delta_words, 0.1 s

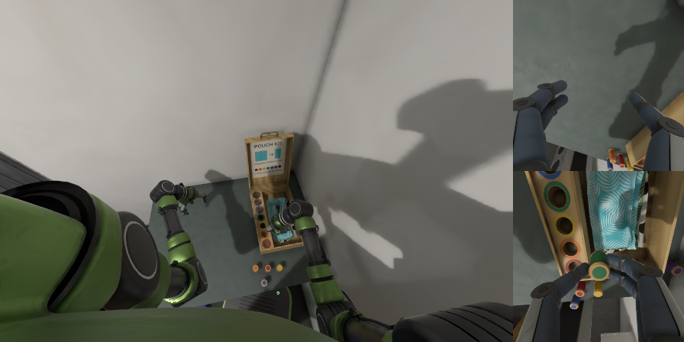R 103 869 260, 0 100 0, 99 0 17, 20, tips 0 -20 145, 12 17 146, -12 18 146. L -315 848 378, 0 100 0, 82 0 57, 89, tips 0 53 146, 12 -53 147, -12 -52 147. Base. Camera 1016, 0 82 58, 100 0 0

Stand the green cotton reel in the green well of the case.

R left 33 down 1 away 37 tipaway 0 close 14t500510497i500493498m500491497 L right 0 open 1t500500500i500500500m500500500 B500500500
